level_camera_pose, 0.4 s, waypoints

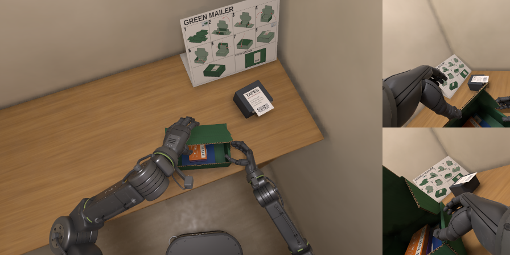R 147 904 231, -87 22 45, 46 0 89, 44, tips 15 11 105, 18 68 105, 4 68 105, -10 68 102, -24 70 91. L 1 663 206, 39 88 29, -18 38 -91, 70, tips 13 2 105, 18 -80 105, 3 -81 106, -11 -81 102, -23 -81 89. Base. Camera 1788, 0 94 34, 100 0 0
R537726308413522545546500589044t500500500i500500500m500500500r500500500l500500500 L500666301539588529482538409070t500500500i500500500m500500500r500500500l500500500 B500500500

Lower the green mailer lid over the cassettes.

R537726308413522545546499589044t496500499i500499500 L521664314517595525465530411069r500501500l500501500
